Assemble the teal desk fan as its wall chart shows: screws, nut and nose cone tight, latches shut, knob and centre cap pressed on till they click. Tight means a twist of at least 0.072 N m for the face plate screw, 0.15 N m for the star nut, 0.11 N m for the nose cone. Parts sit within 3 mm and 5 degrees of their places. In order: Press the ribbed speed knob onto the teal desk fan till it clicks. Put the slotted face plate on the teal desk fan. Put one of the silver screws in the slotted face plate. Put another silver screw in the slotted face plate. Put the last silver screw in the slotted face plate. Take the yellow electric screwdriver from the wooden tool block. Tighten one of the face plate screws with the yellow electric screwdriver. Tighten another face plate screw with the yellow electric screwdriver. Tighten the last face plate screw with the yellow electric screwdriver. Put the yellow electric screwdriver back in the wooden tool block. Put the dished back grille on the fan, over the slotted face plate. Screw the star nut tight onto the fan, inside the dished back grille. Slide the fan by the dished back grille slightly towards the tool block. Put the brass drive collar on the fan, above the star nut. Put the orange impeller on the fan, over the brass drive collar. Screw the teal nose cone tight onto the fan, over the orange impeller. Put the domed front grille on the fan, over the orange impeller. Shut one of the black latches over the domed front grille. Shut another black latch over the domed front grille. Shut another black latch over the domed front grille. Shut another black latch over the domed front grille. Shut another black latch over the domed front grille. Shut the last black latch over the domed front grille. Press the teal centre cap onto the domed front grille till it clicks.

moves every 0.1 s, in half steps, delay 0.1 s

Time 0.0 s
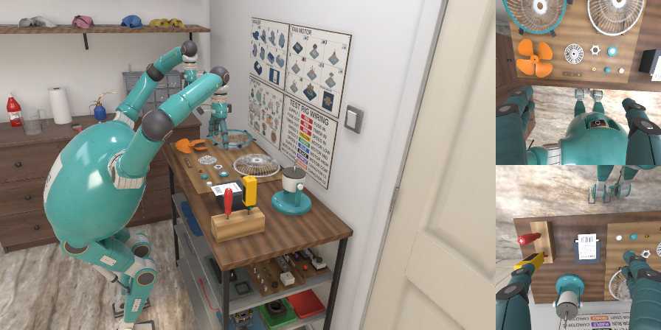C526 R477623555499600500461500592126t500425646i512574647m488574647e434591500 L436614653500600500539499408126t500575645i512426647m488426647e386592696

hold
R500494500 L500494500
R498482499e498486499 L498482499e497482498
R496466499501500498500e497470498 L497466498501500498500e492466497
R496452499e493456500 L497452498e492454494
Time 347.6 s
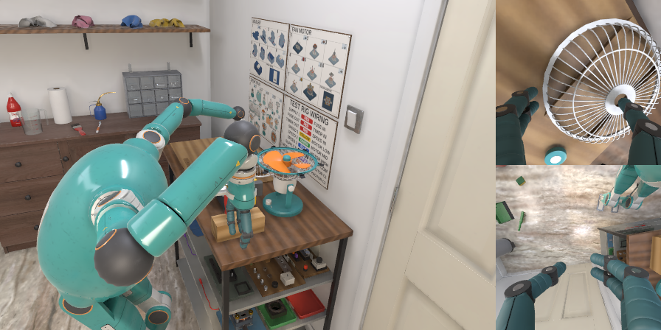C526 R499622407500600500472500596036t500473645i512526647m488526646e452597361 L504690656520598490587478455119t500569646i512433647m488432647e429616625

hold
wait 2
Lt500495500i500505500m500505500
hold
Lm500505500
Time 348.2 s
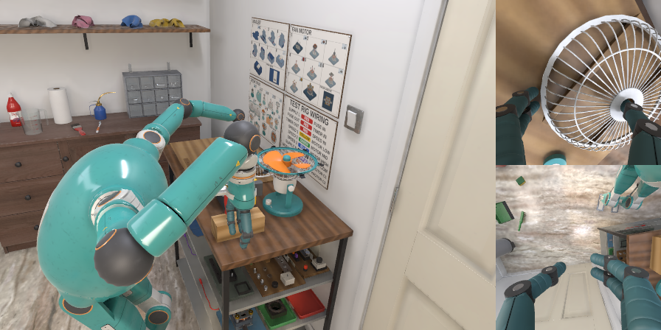C526 R499622407500600500472500596036t500473645i512526647m488526646e452597361 L504692656520597490587478455112t500565646i512436647m488436647e430617625

Lt500502500i500504500m500505500
Li500504500m500501500
Li500505500m500499500
Li500501500
Lt500494501i500502501m500504501
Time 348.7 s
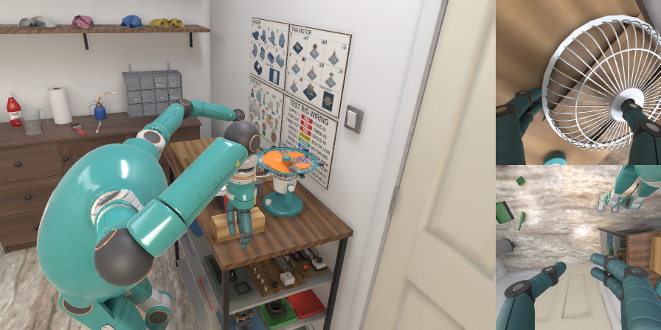C526 R499622407500600500472500596036t500473645i512526647m488526646e452597361 L504692656520597490587478455109t500565646i512440647m488439647e430617625

Lt500488502i500505501m500509501
Lt500486502i500509501m500511501
Li500510501
Lt500488501i500511501m500510501
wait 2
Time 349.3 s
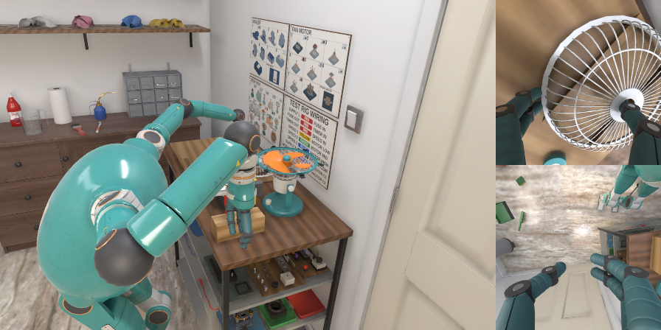C526 R499622407500600500472500596036t500473645i512526647m488526646e452597361 L504692656519598490587478455107t500564646i512440647m488440647e430617625

Lt500489502m500511501
L500488500
L500468500
L500448500500502500500
L500434500500504500500
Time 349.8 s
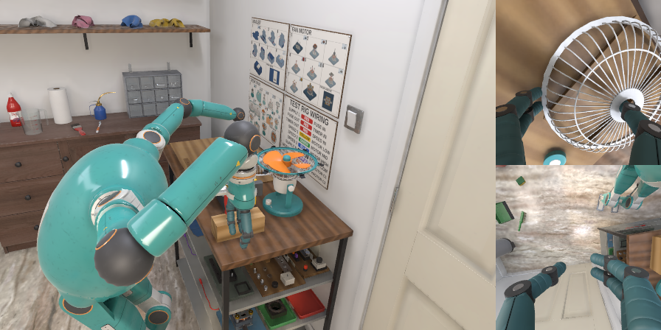C526 R499622407500600500472500596036t500473645i512526647m488526646e452597361 L504687656519598490587478455107t500564645i512441647m488440647e429615625

L501428498
L501426498500504500500
L500428500500504500500
L502428501499504497500
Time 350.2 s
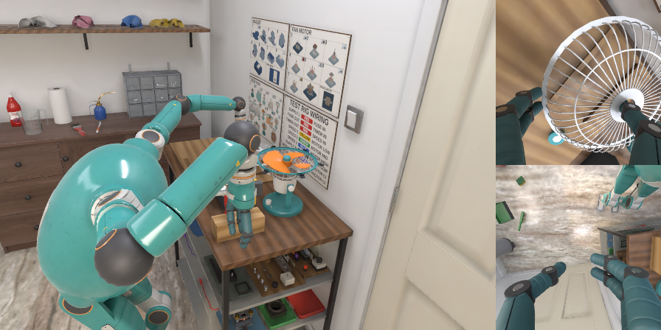C526 R499622407500600500472500596036t500473645i512526647m488526646e452597361 L504672656519598490585478452107t500564645i512441647m488440647e428611625

L502428501498504499500
L501428498500504500500
L502430494500504500500
L504430489500504500500
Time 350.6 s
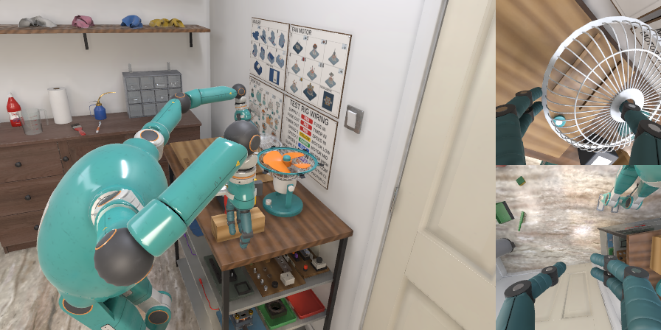C526 R499622407500600500472500596036t500473645i512526647m488526646e452597361 L504657656519598489584478450107t500564645i512441647m488440647e429609624

L509434478
L513440466500504500500
L517450455e507480492
L519456445500504500500
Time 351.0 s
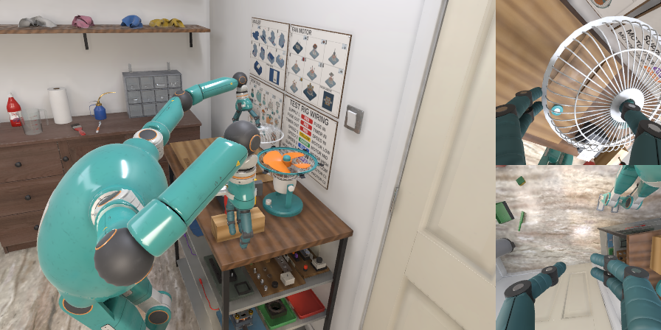C526 R499622407500600500472500596036t500473645i512526647m488526646e452597361 L506643650519598489582478448107t500564645i512441647m488440647e431605622

L518464441498504499500
L521472440498504499500
L522476438500504500500
L523476434500504500500
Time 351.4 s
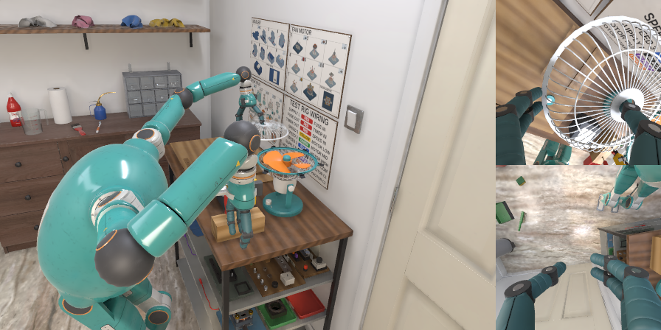C526 R499621407500600500472500596036t500473645i512526647m488526646e452597361 L510636638518598488581478445107t500564645i512441647m488440647e433603621

L523476434498504499500
L522478436498504499500
L523480434498504499500
L524484432498504499500
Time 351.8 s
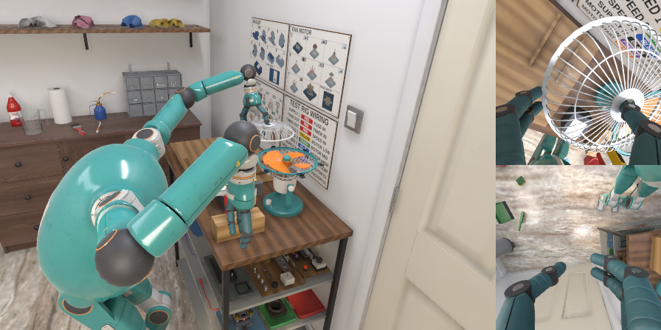C526 R499622407500600500472500596036t500473645i512526647m488526646e452597361 L514631624518598487579478443107t500564645i512441647m488440647e436602620

L523488434500504500500
L523494434500506500500
L523498434e520490488
L524502432498504499500
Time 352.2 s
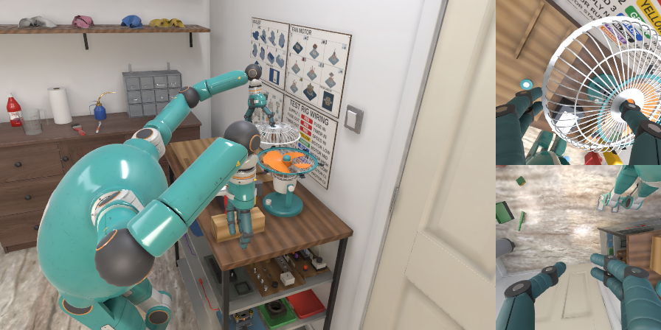C526 R499622407500600500472500596036t500473645i512526647m488526646e452597361 L519629609517598487577478440107t500564645i512441647m488440647e441601617

L522504431498504499500
L522506431498504499500
L523508434499504497500
L523508434501504498500
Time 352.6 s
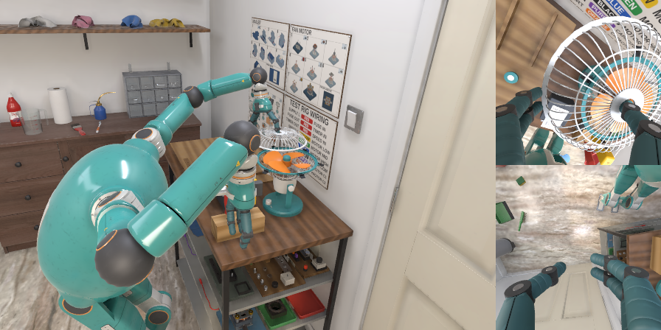C526 R499622407500600500472500596036t500473645i512526647m488526646e452597361 L524630594517597486576478439107t500564645i512441647m488440647e446600615

L523508434500504500500
L523508434498504499500
L520512441498504499500
L515516454
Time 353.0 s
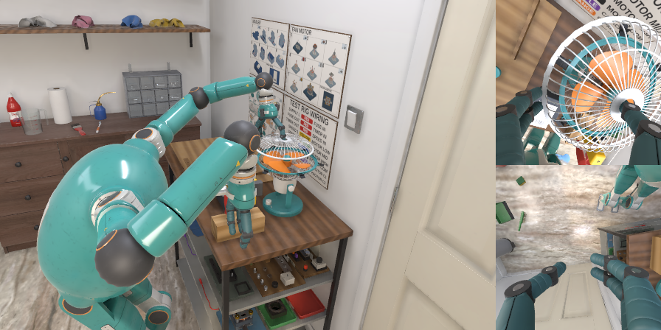C526 R499622407500600500472500596036t500473645i512526647m488526646e452597361 L529632580517597485574478436107t500564645i512441647m488440647e453600611

L509514471
hold
hold
L500500500
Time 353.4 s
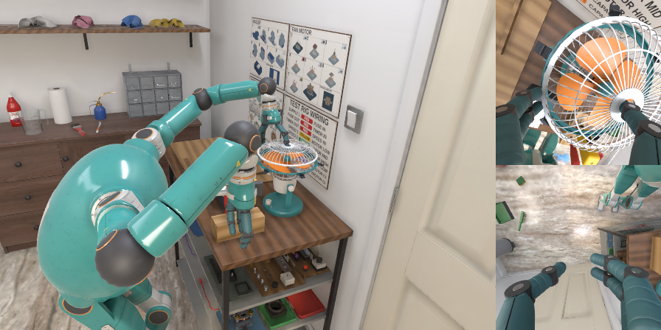C526 R499622407500600500472500596036t500473645i512526647m488526646e452597361 L531635575517597485574477436107t500564645i512441647m488440647e455601610

hold
L500502500503502503500
L502506501508500507500
L504510500510500508500
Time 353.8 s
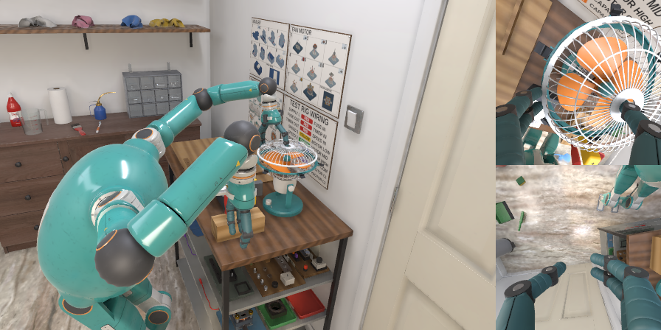C526 R499622407500600500472500596036t500473645i512526647m488526646e452597361 L531635575514598488574481435107t500564645i512441647m488440647e456600609

L502510501508500507500
L500510500
L499508502
L499508502
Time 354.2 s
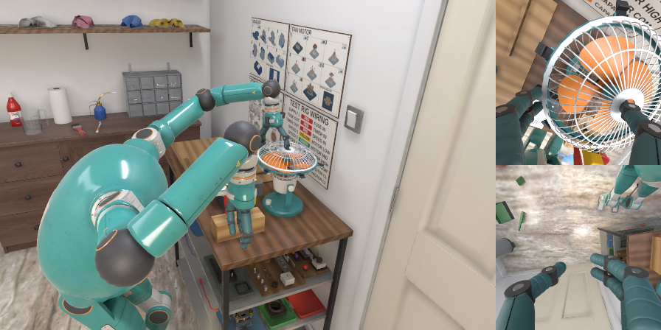C526 R499622407500600500472500596036t500473645i512526647m488526646e452597361 L531638575511599491574486435107t500564645i512441647m488440647e458601607

L500506500
L501504498
L501502496
L503500497e504492495
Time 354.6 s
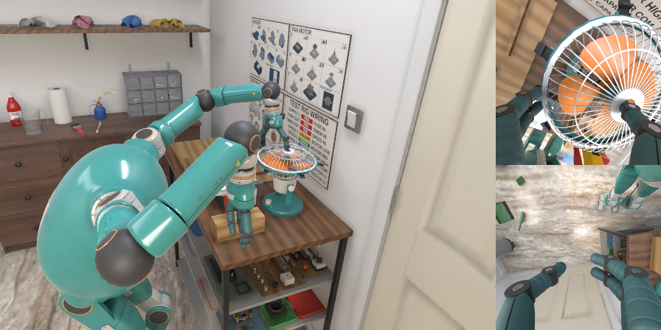C526 R499622407500600500472500596036t500473645i512526647m488526646e452597361 L531639575511599491574486435107t500564645i512441647m488440647e458601608

L506500496
L504500495
L501504496499500497500
L501504498497500497500
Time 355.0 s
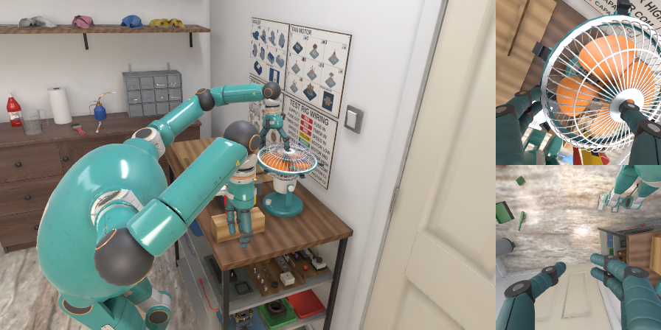C526 R499622407500600500472500596036t500473645i512526647m488526646e452597361 L531639575512599491574485435107t500563646i512440646m488439646e458600607

L501506498
hold
L503502497498500499500
hold
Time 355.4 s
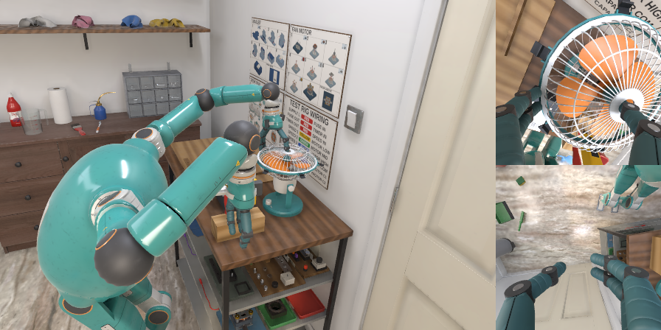C526 R499622407500600500472500596036t500473645i512526647m488526646e452597361 L531640575512599490574484435107t500563646i512440646m488439646e457601608

hold
L501500496
L501500498
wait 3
Lt500494501i500507501m500507501
Lt500499500i500501500m500501500
Lt500501500i500499500m500499500
Lt500503500i500498500m500498500
Lt500503500i500497500m500497500
hold
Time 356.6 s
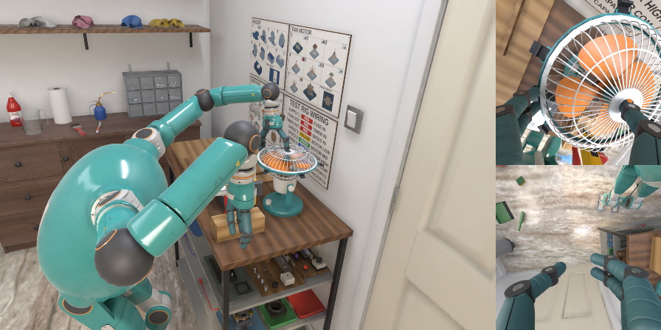C526 R499622407500600500472500596036t500473645i512526647m488526646e452597361 L532640575513599489574483435112t500565646i512437646m488436646e457601608

Lt500501500
hold
L500496500
L501482498
L501464498
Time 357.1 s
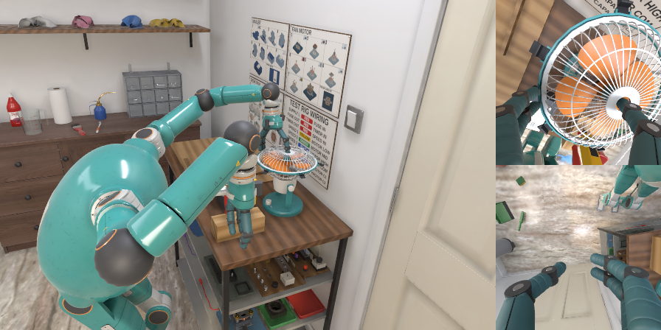C526 R499622407500600500472500596036t500473645i512526647m488526646e452597361 L532639575512599489574484435114t500566646i512435646m488434646e457600608

L501452498
L500454500
L500474500m500500501
hold
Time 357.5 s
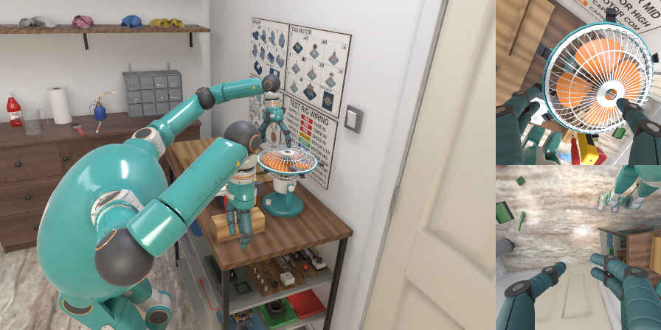C526 R499622407500600500472500596036t500473645i512526647m488526646e452597361 L532630575513599489574483435114t500566646i512435646m488434646e459598606

L500500500
Lm500501500
hold
Lt500502500i500498501m500498500
Lt500505500i500495501m500495500
Lt500507500i500493500m500492500
Lt500506500i500494500m500494500
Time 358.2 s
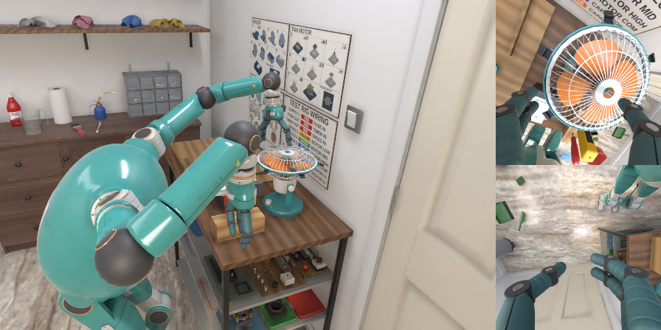C526 R499622407500600500472500596036t500473645i512526647m488526646e452597361 L532630575513599489574483435126t500573646i512429647m488428646e459598606

Lt500504500i500496500
hold
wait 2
L501494498506500507500t500493500i500507500m500507500
L503490499512500513500t500488500i500512500m500512500
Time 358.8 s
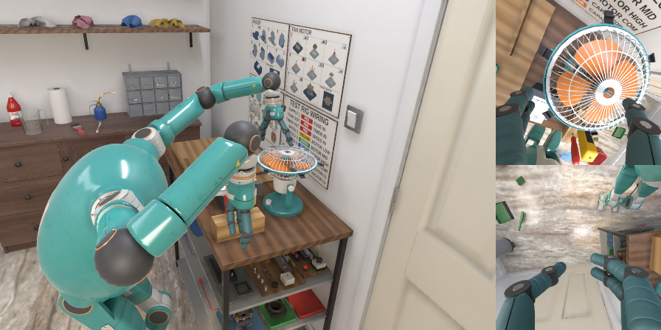C526 R499621407500600500472500596036t500473645i512526647m488526646e452597361 L531629575511599491574486435126t500574646i512428647m488428647e460597605

L503492497515500516500t500489500i500511500m500512500
L501498498515506516500t500491499i500511499m500511499
L500500500511538511500t500493500i500511500m500511500
L500500500505574504500t500494500i500511500m500512500
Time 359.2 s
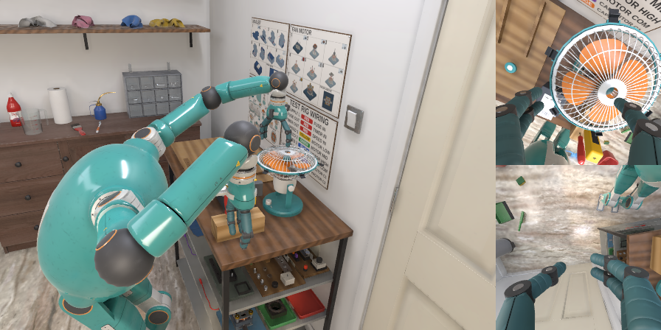C526 R500622407500600500472500596036t500473645i512526647m488526646e452597361 L532629575500600500567500426100t500560646i512443647m488443646e466596598

L500500500500592500500t500494500i500512500m500512500
L500502500500596500500t500493499i500512497m500512496e496492500
L500500500499594502500t500493499i500512493m500512491
L500498500499590502500t500492500i500513487m500513485
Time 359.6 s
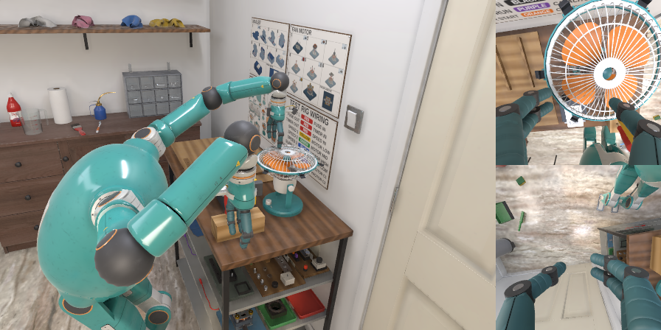C526 R499622407500600500472500596036t500473645i512526647m488526646e452597361 L532628575500600501505501400076t500552645i512458644m488459643e465595598

L500500500500556500500t500491498i500512487m500512488
L500500500500520500500t500490494i500510490m500504493
Lt500490491i500503496m500503498
Lt500489488i500502499m500503499
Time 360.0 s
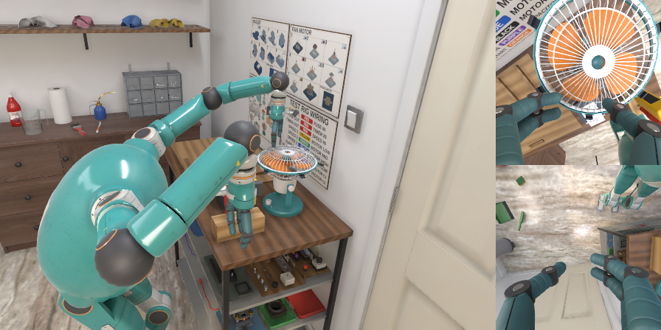C526 R499622407500600500472500596036t500473645i512526647m488526646e452597361 L532628575500600501479501402053t500540640i512471631m488469631e466596598

Lt500489489m500503499
Lt500494498i500503499m500501499
Lt500494502i500508498m500506498
Lt500503501i500501500m500501500
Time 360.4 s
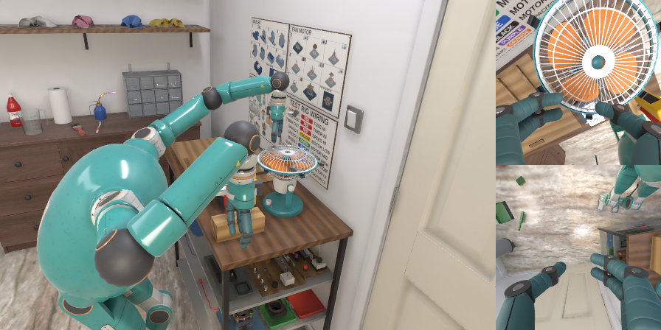C526 R499622407500600500472500596036t500473645i512526647m488526646e452597361 L532629575500600501479501402040t500530633i512474630m488472630e466596598

Lt500500496i500498500 B500500495
Lt500500496i500496501m500498501 B500500482
Lt500501499i500499500m500499500 B500500466
Lt500499499i500499500m500499500 B500500451
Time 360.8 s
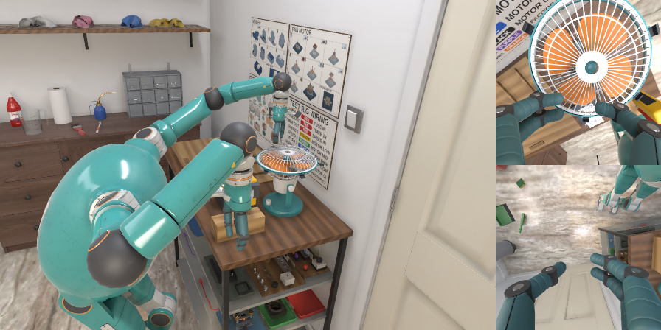C526 R495622402500600500477500597036t500473645i512526647m488526646e446597358 L536629568500600501474501403040t500530630i512473630m488473630e471596595

B500500440
B500500433
B500501430
B500501431
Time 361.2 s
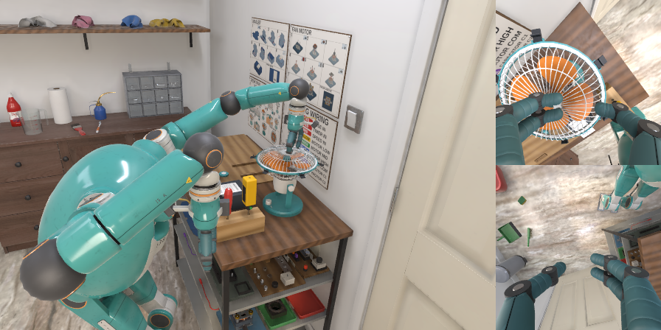C526 R477622385500600500496500600036t500473645i512526647m488526646e420597352 L549629540500600501456501410041t500530629i512472630m488472630e491596579

B500500436
B500500444
B500500457
B500500472
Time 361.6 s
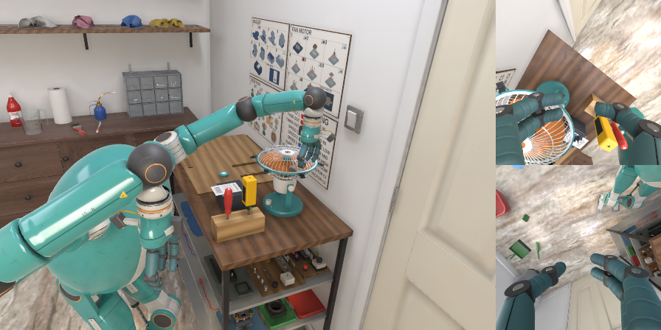C526 R459622374500600500513500599036t500473645i512526647m488526646e397597350 L556628514500600501442501419040t500530629i512472630m488472630e505596562

hold
hold
hold
hold
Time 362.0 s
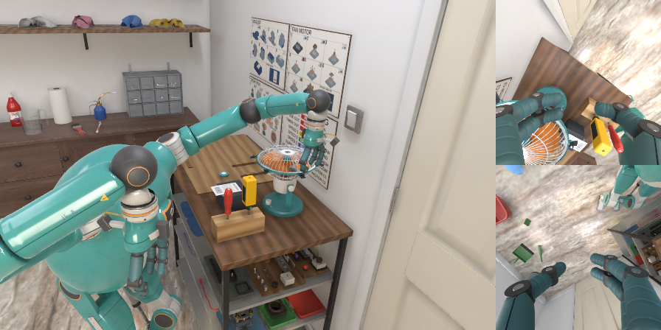C526 R457622373500600500515500599036t500473645i512526647m488526646e395597350 L556629511500600501440501420040t500530629i512472630m488472630e506596560

hold
L494500528500504500500e488492525
L488502559500508500500e475490552
L481502583500510500500
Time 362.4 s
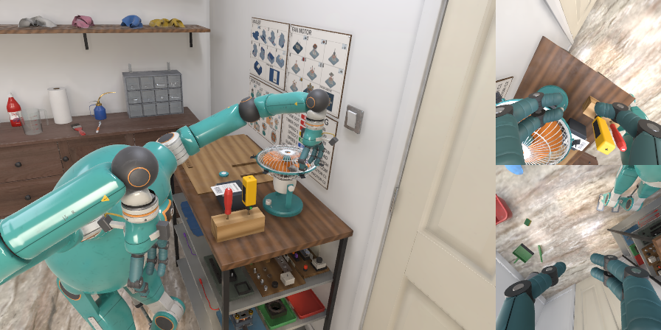C526 R457622373500600500515500599036t500473645i512526647m488526646e395597350 L555629517500600501438501421040t500530629i512472630m488472630e504595566

L478502594500512500500
L479504602500514502500
L477502604500514502500
L477502604500514500500
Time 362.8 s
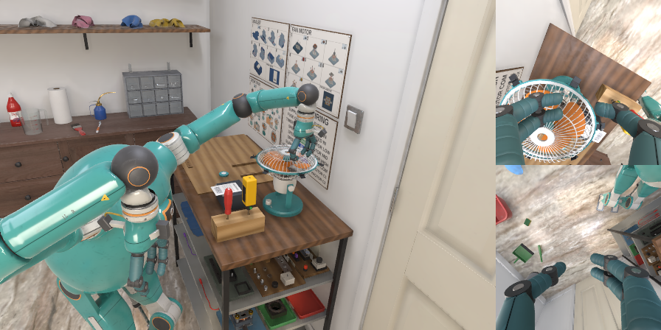C526 R457622373500600500515500599036t500473645i512526647m488526646e395597350 L551629538500600501431501428040t500530629i512472630m488472630e496597582

L477502604500514500500
L477504602500512502500
L479504602500512502500
L477504604500514502500
